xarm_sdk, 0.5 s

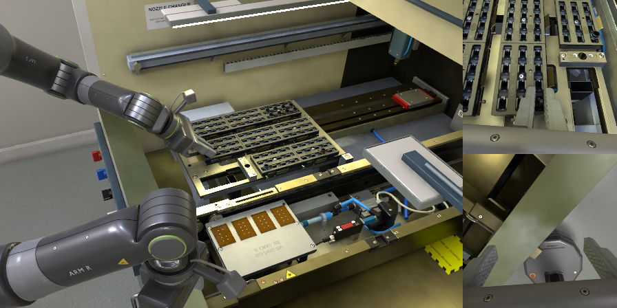R 596 65 1034, 0 0 -100, 0 -100 0, 110. L 434 525 953, 54 45 -71, 64 -77 0, 11. Camera 780 -203 1618, -28 71 -64, 93 38 1
right.set_servo_cartesian([596.2, 64.7, 1034.4, 179.9, 0.1, 0.0])
right.set_gripper_position(850)
left.set_servo_cartesian([433.9, 525.2, 952.7, -179.8, -44.8, 39.9])
left.set_gripper_position(87)

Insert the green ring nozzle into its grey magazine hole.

right.set_servo_cartesian([596.2, 64.9, 1034.5, 179.9, 0.1, 0.0])
left.set_servo_cartesian([433.9, 525.3, 952.4, -180.2, -45.1, 40.2])
left.set_gripper_position(210)
